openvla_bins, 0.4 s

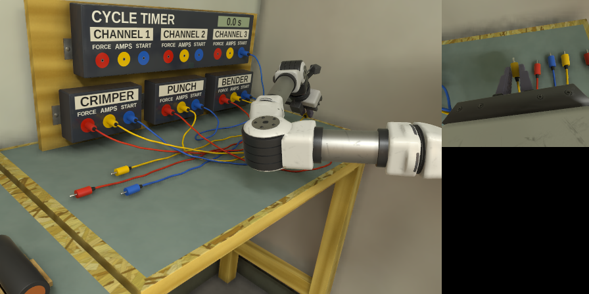R 276 -111 1168, 37 40 84, 82 28 -50, 17. Base. Camera 378, 9 -92 -38

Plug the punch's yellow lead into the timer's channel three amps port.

127 74 109 133 75 108 0 128 128 128
